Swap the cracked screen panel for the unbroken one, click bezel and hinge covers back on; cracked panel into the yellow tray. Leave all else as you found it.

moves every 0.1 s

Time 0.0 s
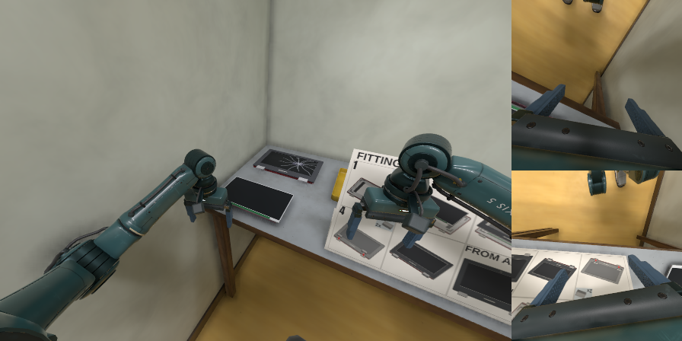C534 R568594318500600500402500518110e617562267 L462618351500600500401500517110e416591299

hold
R500498500 L500498500
R500491500e500491500 L500491500e500491500
R500483500e500482500 L500483500e500482500
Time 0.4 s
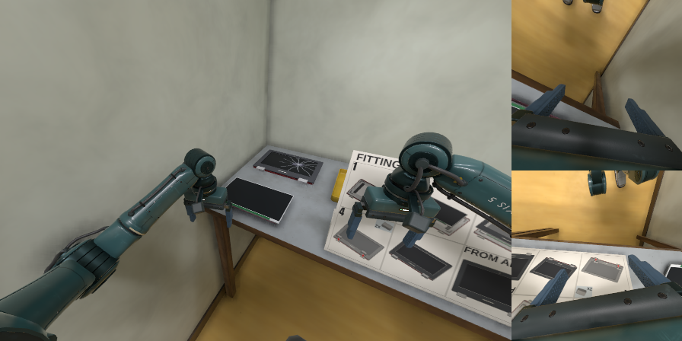C534 R568594318500600500402500518110e617561267 L462618351500600500401500517110e416591299

R500476500e500477500 L500476500e500477500
R500473500e500476501 L500473500e500476501
R500474500e500476501 L500474500e501477501
R500477500e500478500 L500477500e500478500
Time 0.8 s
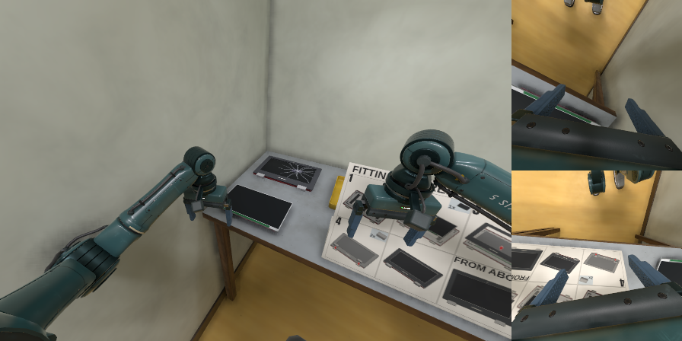C534 R568593318500600500402500518110e617561267 L462616351500600500401500517110e416591299

R500479500e500479500 L500479500e500479500
R500479500e500479500 L500479500e500479500
R500482500e500480499 L500482500e500480499
R500488500e500483498 L500488500e499483498
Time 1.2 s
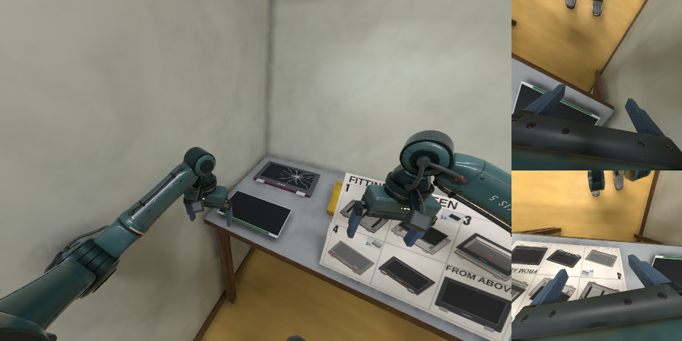C534 R568593318500600500402500518110e617561267 L462617351500600500401500517110e416591299

hold
hold
hold
hold
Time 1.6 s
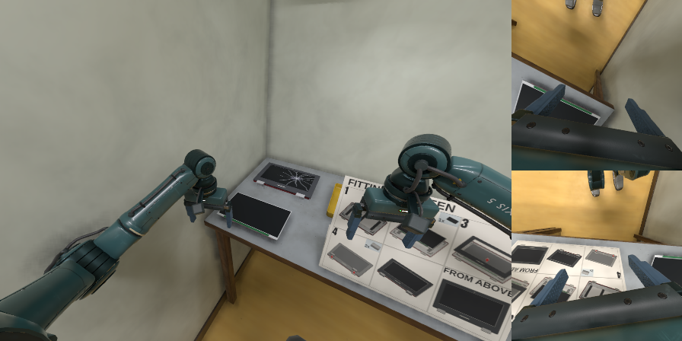C534 R568595318500600500402500518110e617561267 L462618351500600500401500517110e416591299

hold
R500499500
L502499505501500500500
L506500514503500499500e512502503
L511501524504501497500e523506504
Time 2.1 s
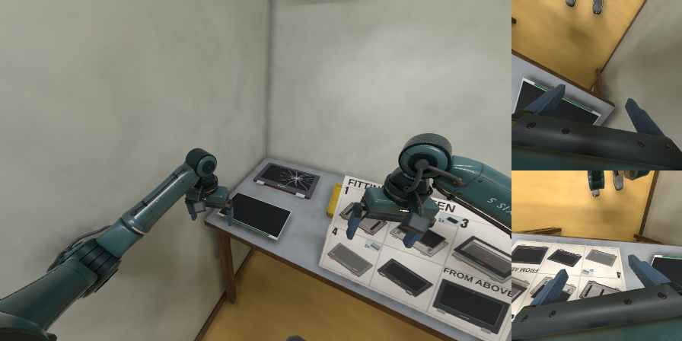C534 R568594318500600500402500518110e618561267 L462618353500600501401500517110e418591299

L514503530505502497500e531507505
L517505534505502498500e539507506
L519510532504503499500e545506505
L522516526502505500500e549505503
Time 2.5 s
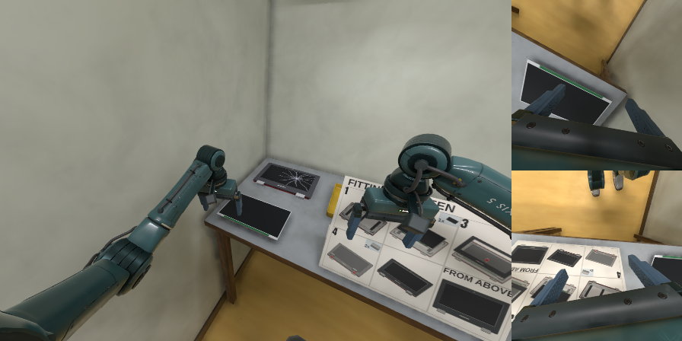C534 R568594318500600500402500518110e618561267 L468620366504600507402503519110e434594302

L524520517499507502500e548502501
L525523509497509503500e546500499
L525523502497510503500e541499496
L523521496497509503500e533499495
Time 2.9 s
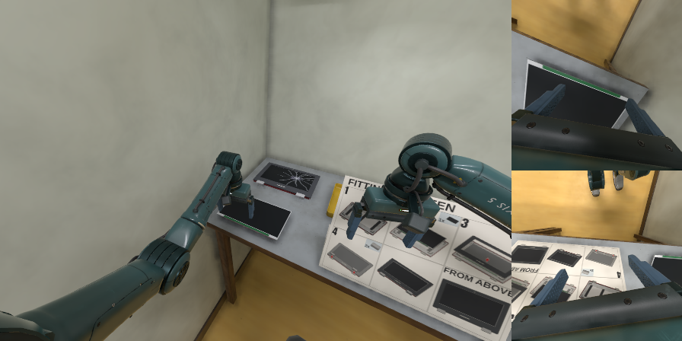C534 R568594318500600500402500518110e617561267 L479630372502600503405501532110e453594302

L517515495497507502500e523498496
L509508496498504501500e513499498
L503502499
hold
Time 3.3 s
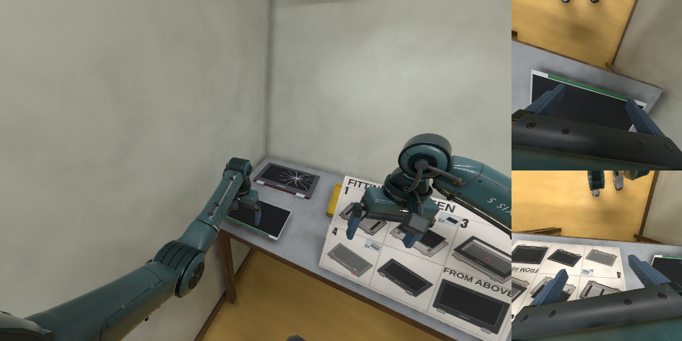C534 R568594318500600500402500518110e617561267 L484634370500600500408500538110e459594301

hold
hold
R496502502499500501500
R488507504498500502500e495500507
R478513508497500503500e491498513
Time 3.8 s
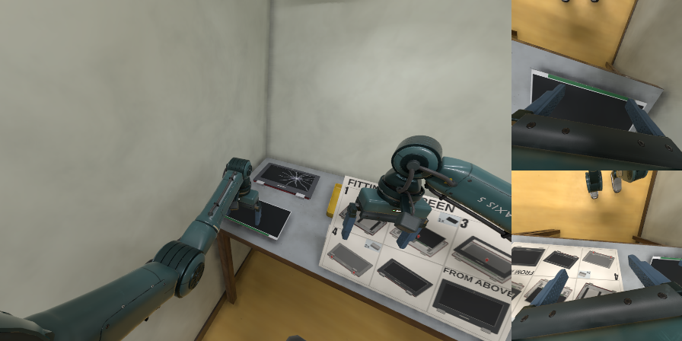C534 R564596319498600498402498518110e616562268 L484634370500600500408500538110e459594301

R468518511496500505500e486499518
R460524513495500505500e481497523
R455529514495501505500e475496527
R453532514495503504500e472493528
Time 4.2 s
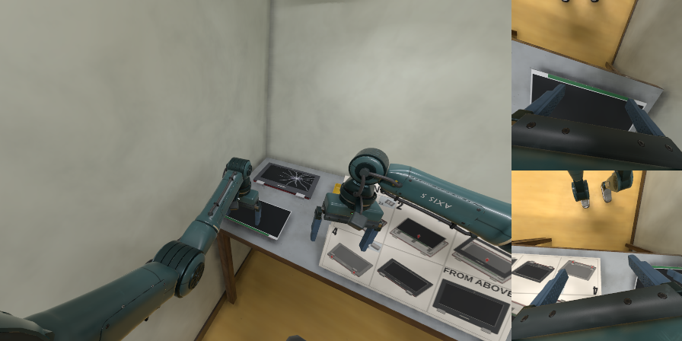C534 R547607325491599490402493520110e608560278 L484634370500600500408500538110e459594301

R454535514496504502500e468490529
R457536515497505500500e465488528
R463536516499506498500e463487526
R471534518502507497500e465486522
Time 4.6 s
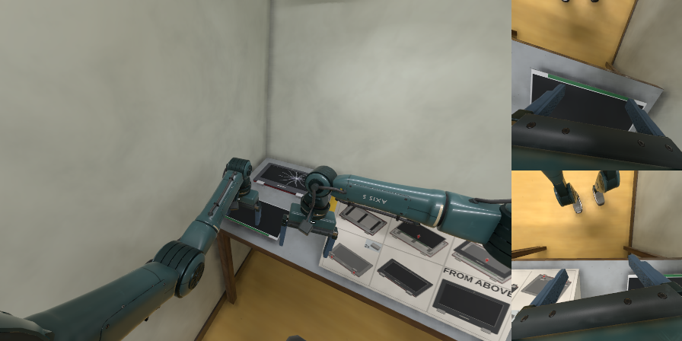C534 R530623331492599487404496528110e593556290 L484634370500600500408500538110e459593301

R479529520504507496500e465486519
R486524522505507495500e466486516
R491518522507506495500e471487512 L500500500
R495513521507505496500e477488508
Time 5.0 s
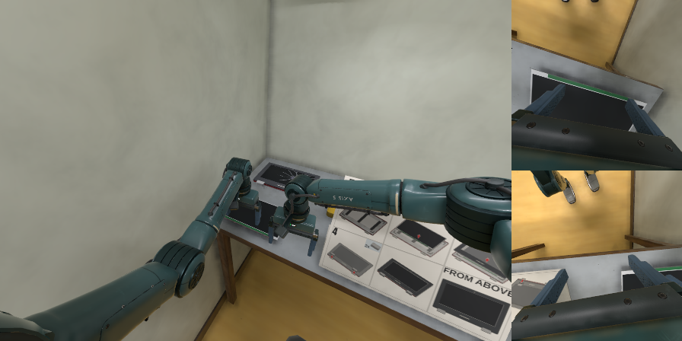C534 R524632340498600495407500536110e579550296 L484634370500600500408500538110e459593301

R498508517506503497500e484493505
R500504510e490494503
R500502504502501499500e496497501
hold
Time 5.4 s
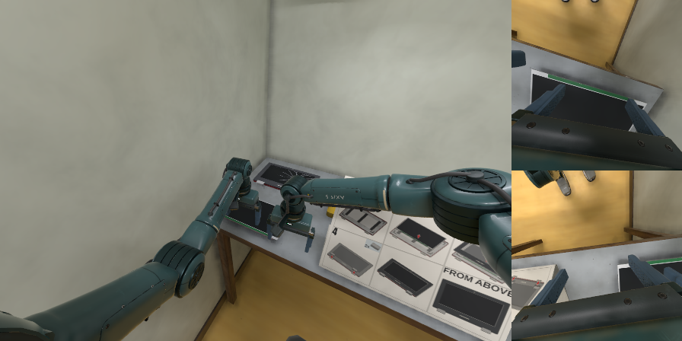C534 R524634344500600500408500539110e574548298 L484634370500600500408500538110e459594301

R500500499500500500500
hold
hold
B504500499
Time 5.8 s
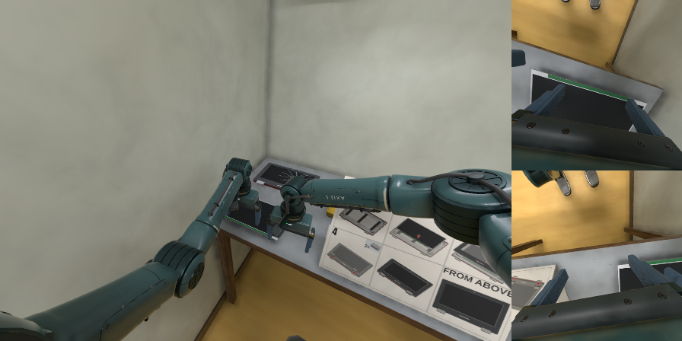C534 R524634344500600500408500539110e574548298 L484634370500600500408500538110e459594301

B514501497
B526503495
B537504493
B547504492
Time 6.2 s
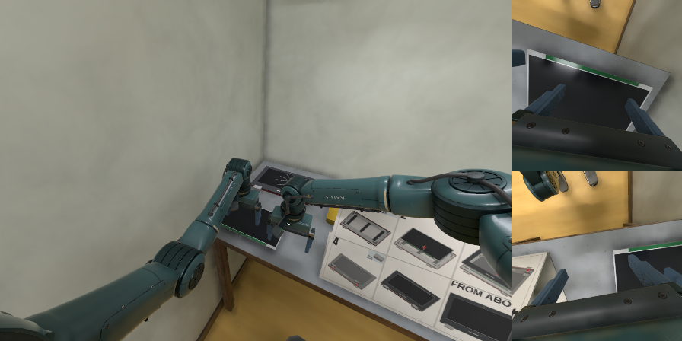C534 R524634344500600500408500539110e574548298 L484634370500600500408500538110e459594301

B556504490
B562505489
B565506488
B566506488
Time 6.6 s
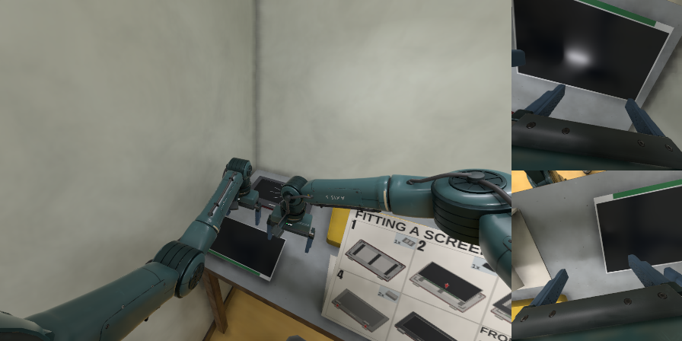C534 R524634344500600500408500539110e573548294 L484635370500600500408500538110e459594297

B564505488
B563505488
B558505489
B551504490
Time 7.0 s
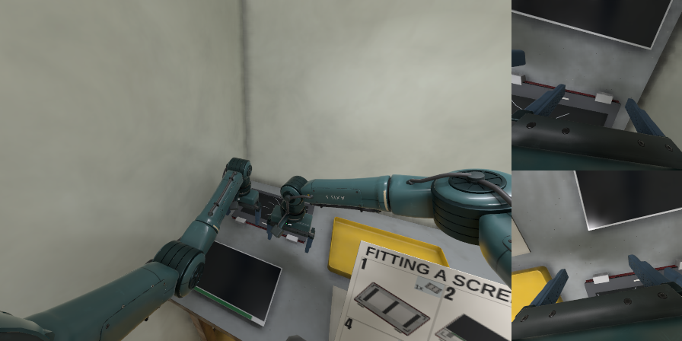C534 R524634344500600500408500539110e573548295 L484635370500600500408500538110e459594297

B542503492
B531503494
B521502496
hold
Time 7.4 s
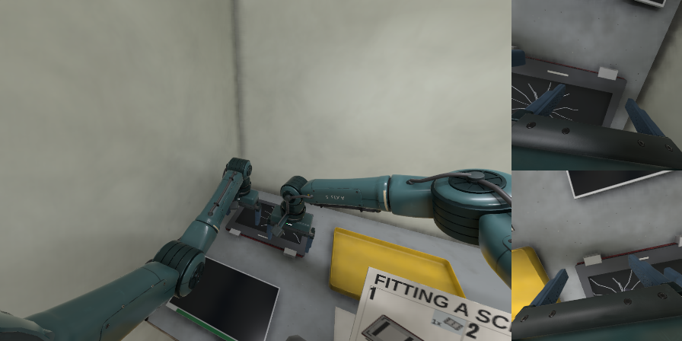C534 R524634344500600500408500539110e574548297 L484635370500600500408500538110e459593300

hold
R500499499
hold
hold
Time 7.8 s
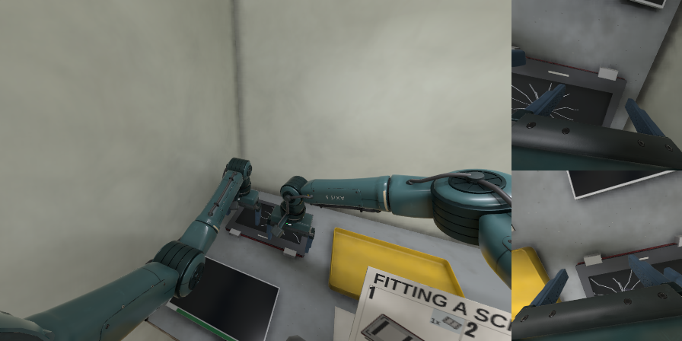C534 R524634344500600500408500539110e574548298 L484634370500600500408500538110e459594301

hold
hold
R502500499500500500460 L510500496500500500460
R505500499500500500460 L519500492500500500460
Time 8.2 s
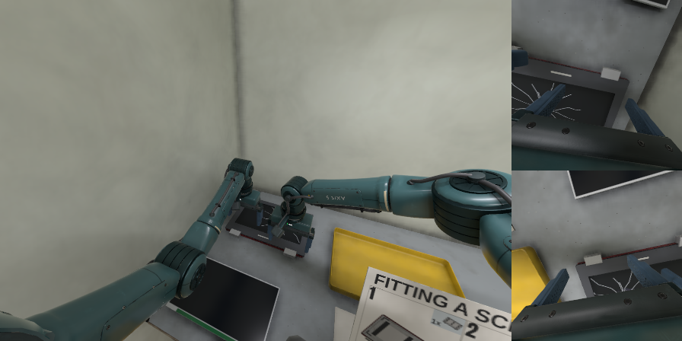C534 R525634344500600500408500539106e574548298 L486634370500600500408500538109e460594300

R506499499500500500460 L523499491500500500460
R505499499500500500460 L520499492500500500460
R503500499500500500467 L513500495500501500465
R502500499 L507501497
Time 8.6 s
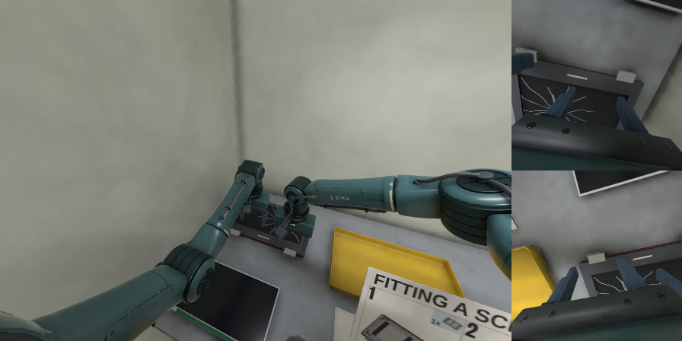C534 R526634343500600500408500539071e576547297 L494634367500600500408500539073e464594299

L502500499500500500500
hold
hold
L500500500
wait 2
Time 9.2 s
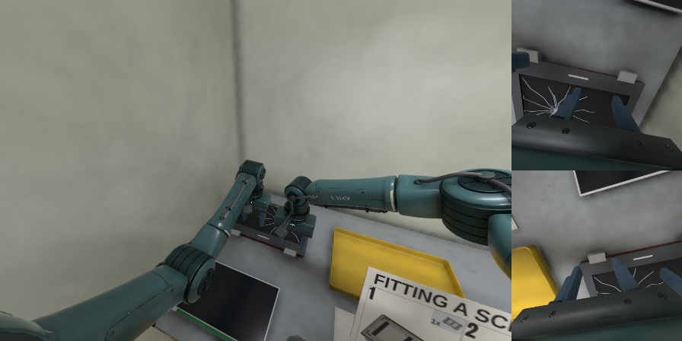C534 R527634343500600500408500539056e576547297 L494634366500600500408500539056e465594299

R500510499 L499505500
R500520499 L497512499
R500528499 L495521498500499500500
R500530499 L495526497
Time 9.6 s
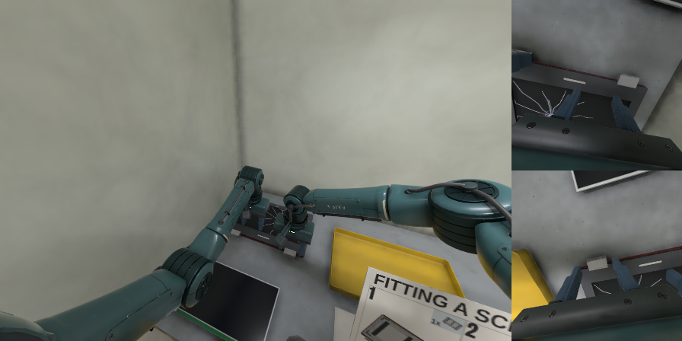C534 R527643343500600500408500539056e575552297 L493641366500600500407500538056e464596298

R500523499 L496525498
R500513500 L498519499
R500506500 L500512500
R500503500 L500506500
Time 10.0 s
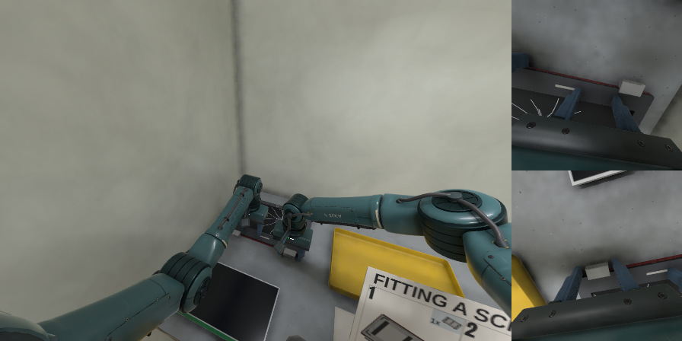C534 R527648343500600500408500539056e573556298 L492647366500600500407500538056e463597297

hold
hold
R500500501500500501474
hold
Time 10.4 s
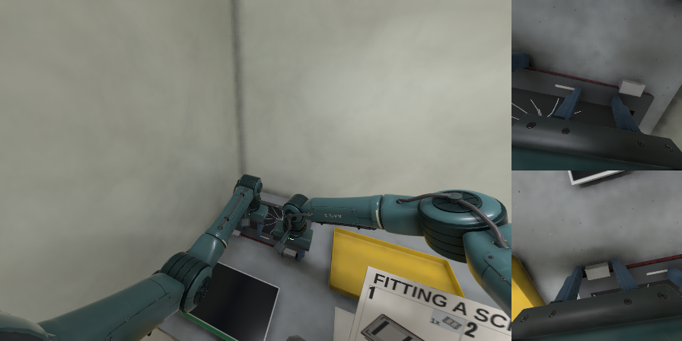C534 R527648343500600500408500539049e573557297 L492647366500600500407500538056e463597297

hold
hold
R500501500
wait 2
R500499500
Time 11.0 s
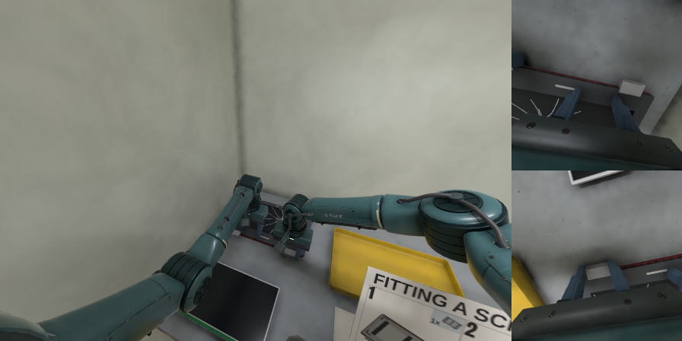C534 R527648343499600500408499539039e574557297 L492647366500600500407500538056e463597297

R500497500
R500492500
R499489499 L500505500
R497487493 L500500500
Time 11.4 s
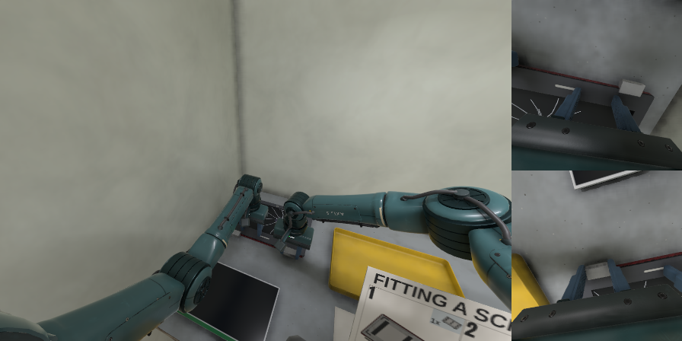C534 R527646343499600500408499539039e575554297 L492647366500600500407500538056e463597297

R494489485 L499493499
R492500481 L492483498502500499500
R492512482 L484477497505500498500
R495516489 L473481496508500497500
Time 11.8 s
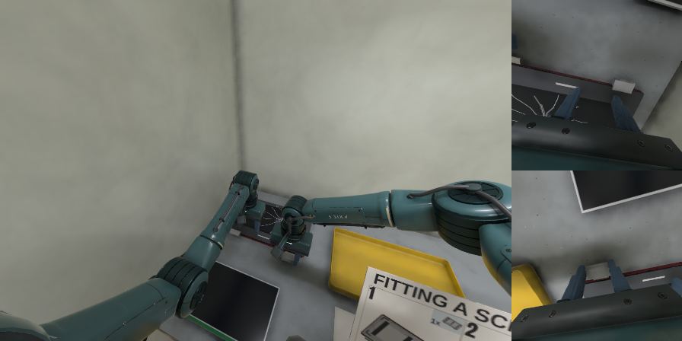C534 R524645335499600500408499539039e576553297 L489640365501600504407500538056e460600294

R498513496 L467488494510500496500
R500508500 L472494494508500496500
R500505500 L481497496505500497500
L490499499503500499500
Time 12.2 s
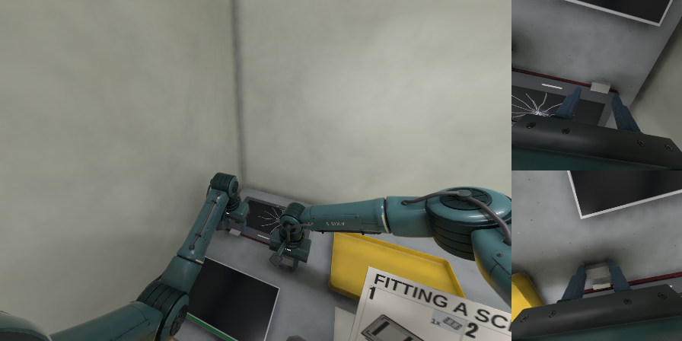C534 R523649334499600500408499539039e575555297 L478637362507599515407500538056e452608287

L495501500
hold
hold
L500500500
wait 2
R500500500
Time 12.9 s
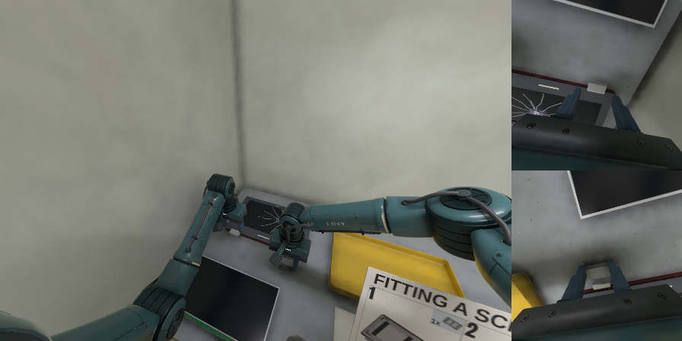C534 R523649334499600500408499539039e575555297 L476637362506598516407500538056e451609286

hold
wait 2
R500500500500500500517
hold
hold
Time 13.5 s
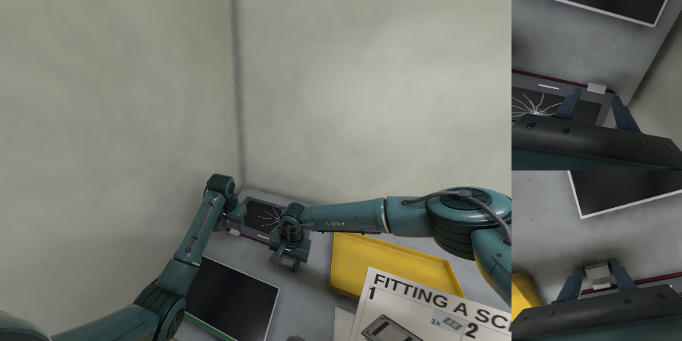C534 R523649334499600500408499539055e575555297 L476637362506598516407500538056e451609286

hold
R500498500
R500493500
R500486505501500499500
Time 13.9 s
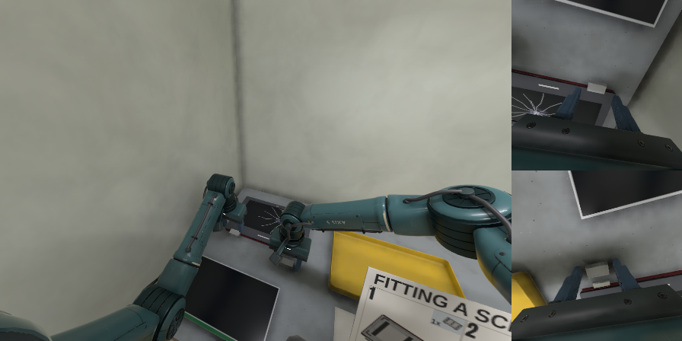C534 R523647334500600500408499539056e576554297 L476637362506598516407500538056e451609286

R500479515505500497500
R499477527510500495500
R499484538514500494500
R499493545517500493500 L500503500
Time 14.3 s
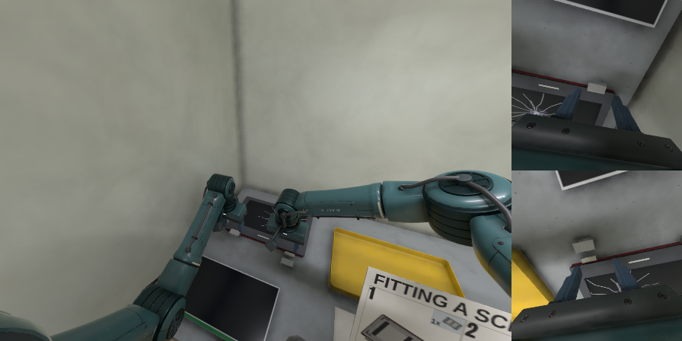C534 R523639345506599513408500539056e572549298 L476637362506598517407500538056e451609286

R498499548518500493500 L500511500
R498506545517500493500 L500518500
R498516537514500494500 L499522500
R498521526510500496500 L500521500
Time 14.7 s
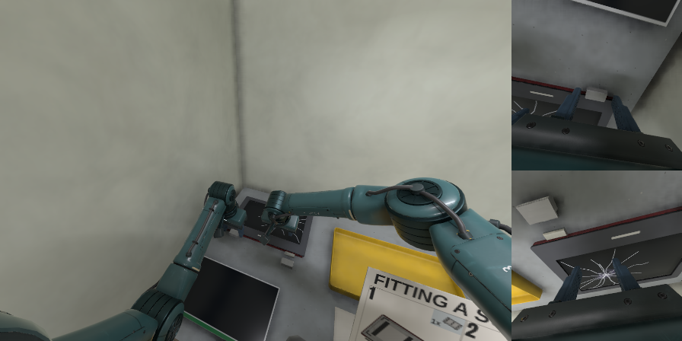C534 R522642363515592536408500539056e561553299 L476643362506598516407500538056e450610285

R499518513 L500515500
R500514505 L500508500
R500509501501500500500e500511498 L500503500
R500506499e503508498 L500502500
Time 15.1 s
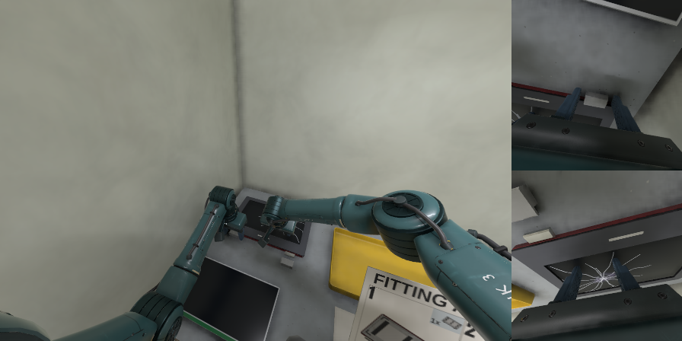C534 R522647367517590540408500539056e557559299 L476648362506598517407500538056e450611284

R500507499e501507499 L500502500500499500474
hold
hold
hold
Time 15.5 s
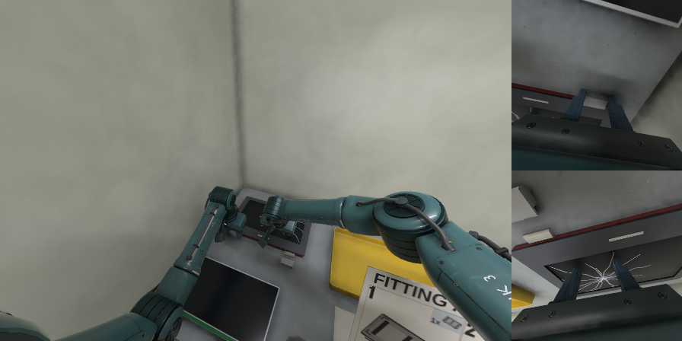C534 R522646367517590540408500539056e557559299 L476648362506598517407500537039e450611284

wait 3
L500499501
L500497501
L500493501
L500488500
L497487493
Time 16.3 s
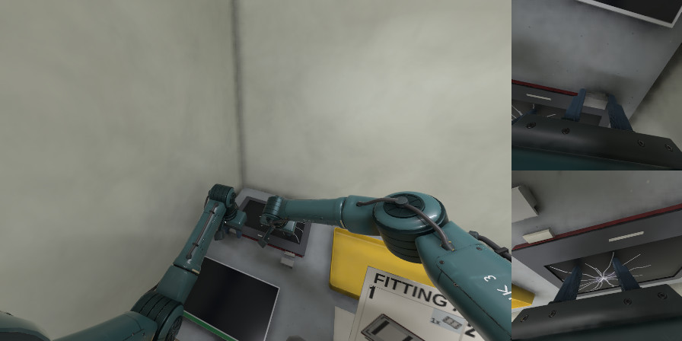C534 R522646367517590540408500539056e557559299 L476645362506598517407500537039e450610284

L494487486
L492498482
L492512483
L495518488
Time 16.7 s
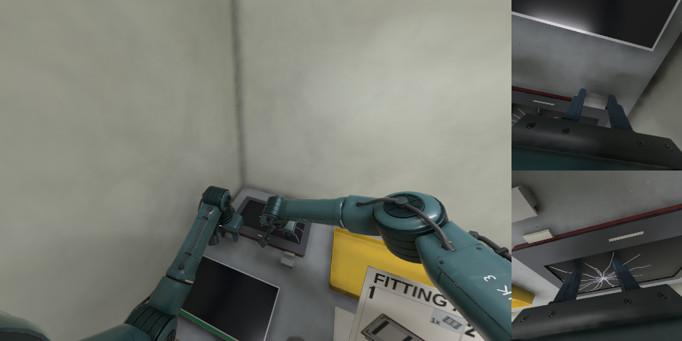C534 R522646367517590540408500539056e557559299 L473644355506598517407500537039e448614279

L498515495
L500510500
L500506501
L500503501
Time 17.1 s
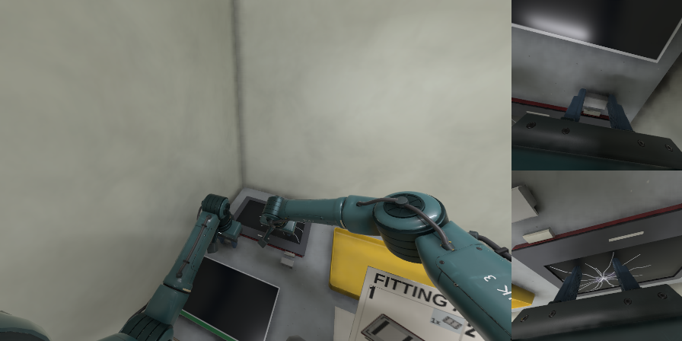C534 R522646367517590540408500539056e557559299 L473648354506598517407500537039e447615276

L500502500500500499500
hold
hold
L500502501499500500517
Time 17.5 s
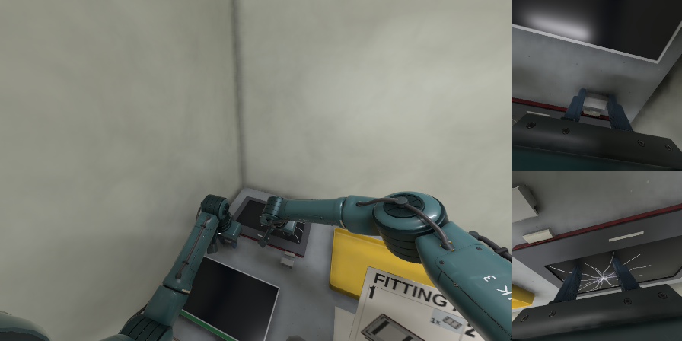C534 R522646367517590540408500539056e557559299 L473648354507598517407500537039e447615276

hold
L500501501
hold
hold
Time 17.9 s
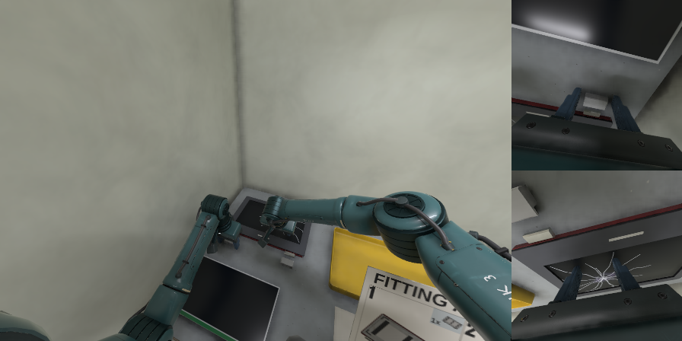C534 R522646367517590540408500539056e557559299 L473649354507598517407500537056e447615276

L500496501
L500490502
L501484511501500500500
L503481522503500499484
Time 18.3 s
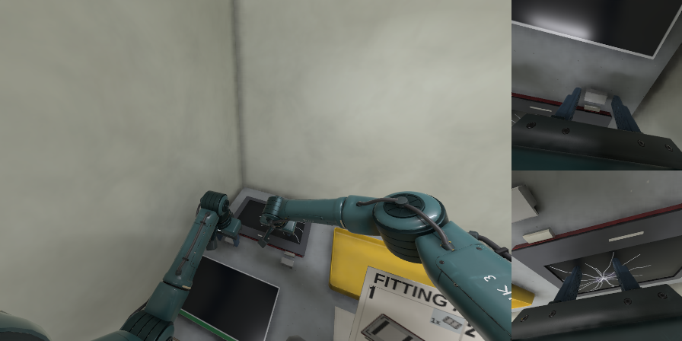C534 R522646367517590540408500539056e557559299 L473646354507598517407500537056e447614278

L505483536504500498500
L506489546505500498500
L507494552506500498500
L507497552507500498500
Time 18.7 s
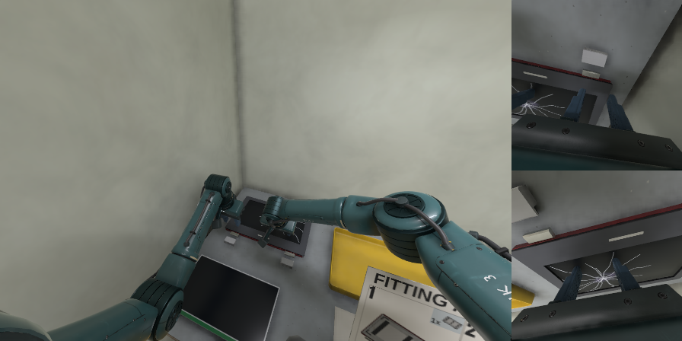C534 R522646367517590540408500539056e557559299 L475639373510597524407500537040e450606291

L506499542505501498500
L504500529504500498500
L502500517
L501501509
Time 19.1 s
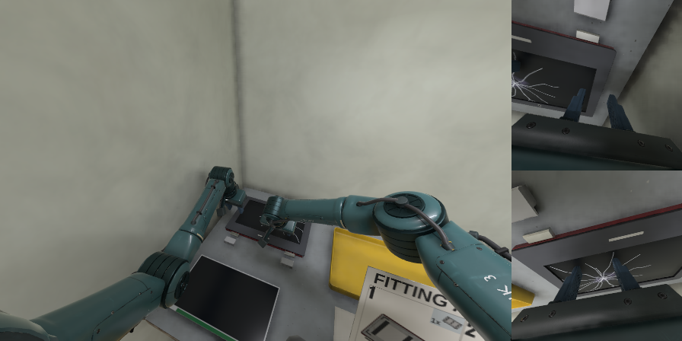C534 R522646367517590540408500539056e557559299 L476639386512595529407500537040e452598299

hold
hold
hold
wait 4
L500502501
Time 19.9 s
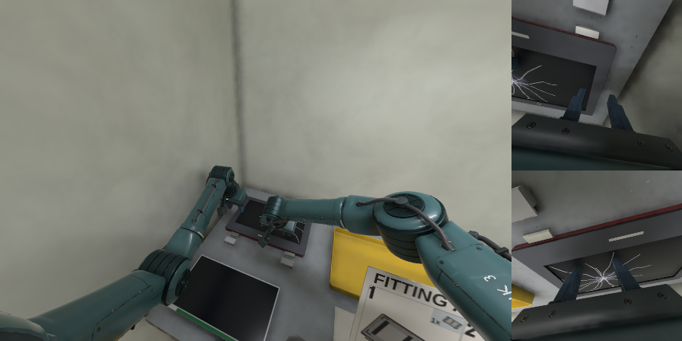C534 R522646367517590540408500539056e557559299 L477639387512595530407500537040e452598299

hold
hold
hold
L500511502
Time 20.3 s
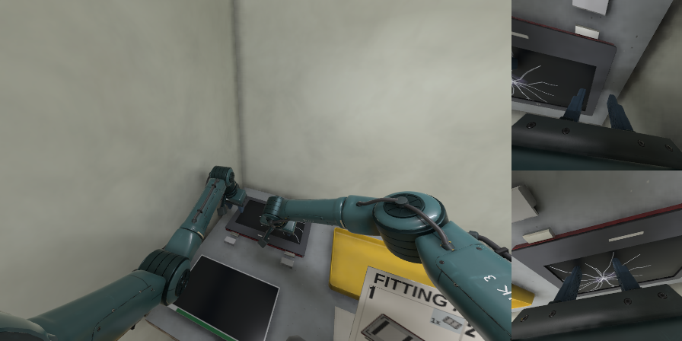C534 R522646367517590540408500539056e557559299 L477639388512595530407500537040e452598299

L500520502500501500500
L500521501
L500514501
L500509501
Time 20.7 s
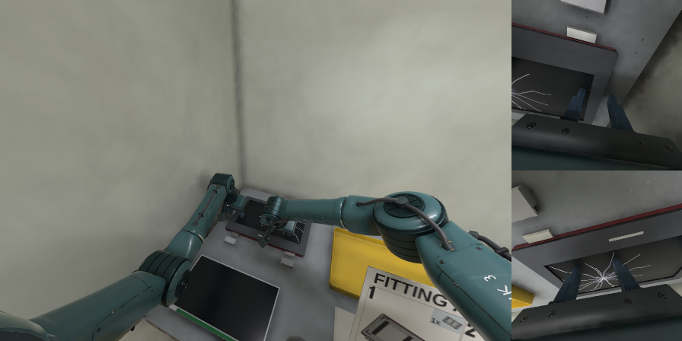C534 R522646367517590540408500539056e557559299 L476646388512595530407500538040e452598299

L501505501
hold
hold
L500503500500500500473
hold
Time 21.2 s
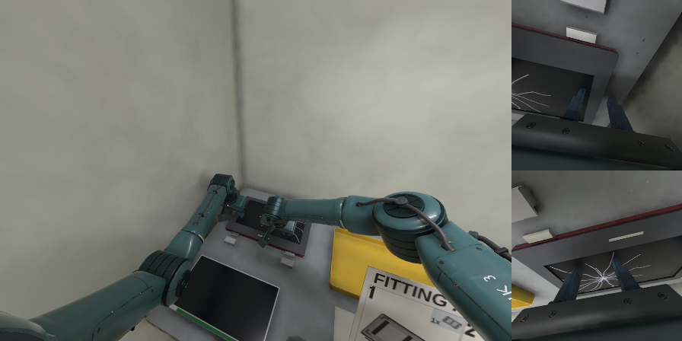C534 R522646367517590541408500539056e557559299 L477647388512595530407500538040e452598299

L499503501
hold
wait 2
L499502501
L499500501
